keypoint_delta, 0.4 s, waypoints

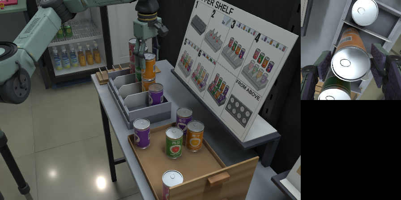R -14 449 864, 0 100 0, -72 0 -70, 64. Base. Camera 655, -1 59 81, 100 1 0

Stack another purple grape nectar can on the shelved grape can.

R505465493502499497502499497 B500500500
